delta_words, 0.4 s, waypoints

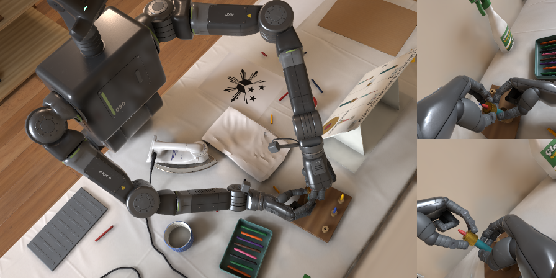R 142 1190 456, 91 0 42, 42 0 -91, 11, tips 15 33 124, 24 59 125, 6 59 125, -10 43 56, -22 42 51. L 145 1143 458, 0 100 0, -28 0 96, 16, tips 16 -29 124, 23 -61 125, 6 -60 126, -10 -43 56, -22 -42 51. Base. Camera 1270, -12 86 49, 99 14 0

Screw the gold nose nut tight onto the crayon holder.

R right 0 close 11t503519493i499492497m500492497r500500500l501500500 L down 1 cw 25 close 14t498485496i499507498m500506498r500500500l500500500 B500500500
